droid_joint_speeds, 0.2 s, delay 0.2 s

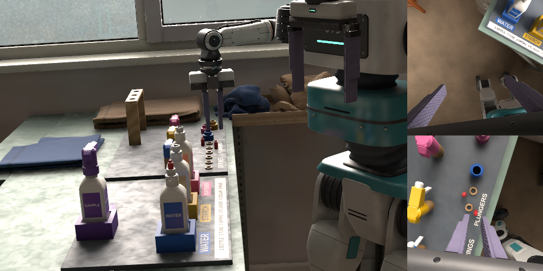R joints 100 138 -104 130 80 -89 -68, 130 -518 86, 0 0 -100, -87 49 0, 26. L joints 134 46 -105 113 -55 95 -115, 361 187 333, 0 0 -100, 0 -100 0, 128. Torso joints 393. Base. Camera 1236 1092 610, -53 -80 -27, -82 57 -6

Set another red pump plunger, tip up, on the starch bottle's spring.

[0.00, -0.01, -0.01, -0.01, -0.01, 0.01, 0.00, 0.80, 0.00, 0.00, 0.00, 0.00, 0.00, 0.00, 0.00, 0.00, -0.001, 0.000, 0.000, 0.00]
